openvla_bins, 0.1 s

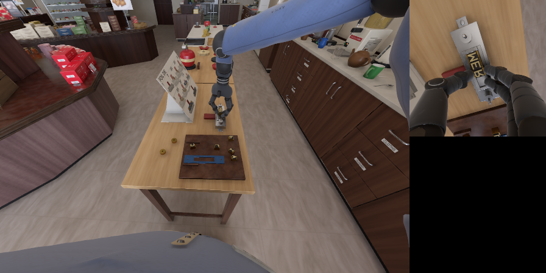R 90 -147 808, 0 67 74, 90 33 -30, 21, tips 0 -20 176, 15 22 177, -15 26 178. Camera 1369, 0 -68 -74

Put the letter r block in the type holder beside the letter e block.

128 128 128 128 128 128 38 128 126 128 128 130 128 128 130 128
